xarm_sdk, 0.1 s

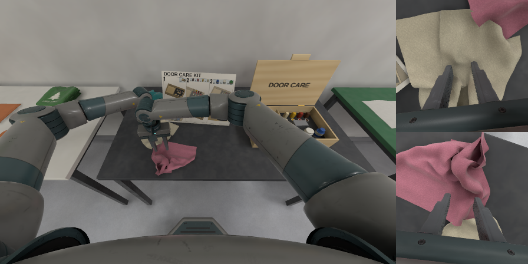R 507 187 65, -1 0 -100, -13 99 0, 45. L 656 257 14, 0 0 -100, -91 43 0, 36. Base. Head 0 52. Camera 130 1 682, 61 0 -79, 0 -100 0
right.set_servo_cartesian([506.9, 186.7, 65.1, -179.8, -0.5, -172.3])
right.set_gripper_position(297)
left.set_servo_cartesian([656.3, 257.1, 14.1, -179.8, 0.0, -115.2])
left.set_gripper_position(239)
base.move(0.0, 0.0, 0.0)
head.move(0.0, 51.9)

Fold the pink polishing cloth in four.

right.set_servo_cartesian([508.8, 218.8, 52.0, -179.7, -0.1, -179.3])
left.set_servo_cartesian([655.4, 258.8, 7.7, -180.0, 0.1, -115.2])
